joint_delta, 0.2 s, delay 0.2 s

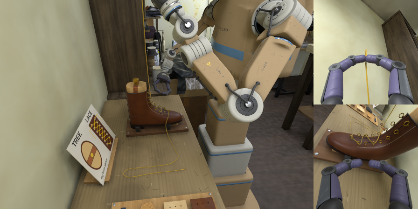R joints 28 46 -60 95 -28 9 91, 376 -111 150, 27 84 -47, 86 0 50, 12, tips 0 -15 131, 0 14 130. L joints 36 30 -25 127 11 -6 137, 441 179 735, 49 -41 77, -63 -77 -1, 0, tips 0 7 131, 0 -7 132. Torso joints 668. Base. Camera 447 828 642, -4 -86 -51, -100 8 -5

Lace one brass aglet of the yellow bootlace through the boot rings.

R501501501501499499502501t500500500i500500500 L295705558474515685405500t500489492i500518487 T499 B500500500
